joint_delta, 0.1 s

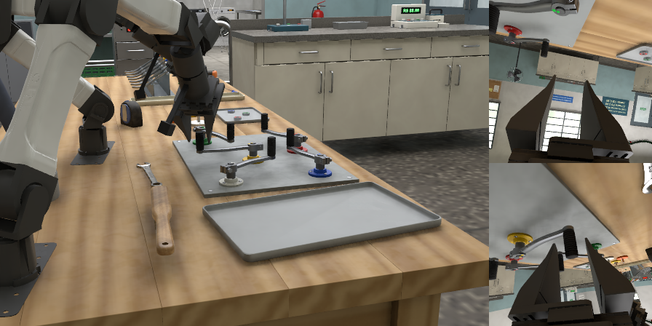R joints 60 33 78 37 83 -10, 303 148 67, 16 53 -83, -95 30 1, 40. L joints -13 -47 145 27 89 -1, 307 354 135, 81 17 -57, -20 98 0, 40. Camera 313 -986 349, 7 96 -29, 100 -8 -1

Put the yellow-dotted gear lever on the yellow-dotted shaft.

R500468486543500500507
